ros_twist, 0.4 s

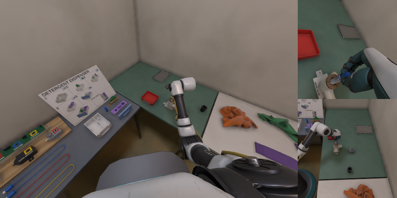R 546 -287 166, 4 0 -100, 99 -9 4, 3, tips 15 38 124, 24 55 125, 7 56 126, -10 42 56, -22 42 51. Base. Camera 71 -17 719, 63 -11 -77, -17 -98 0

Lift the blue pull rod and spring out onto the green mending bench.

twist: {linear: {x: 0.001, y: 0.000, z: 0.015}, angular: {x: 0.00, y: 0.00, z: -0.03}}
gripper: {position: 0.000}
thumb: {thumb_x: 0.000, thumb_y: -0.003, thumb_z: 0.001}
index: {index_x: 0.000, index_y: 0.000, index_z: 0.000}
middle: {middle_x: 0.000, middle_y: 0.000, middle_z: 0.000}
ring: {ring_x: 0.000, ring_y: 0.000, ring_z: 0.000}
little: {little_x: 0.000, little_y: 0.000, little_z: 0.000}
cmd_vel: {linear: {x: 0.000, y: 0.000}, angular: {z: 0.000}}
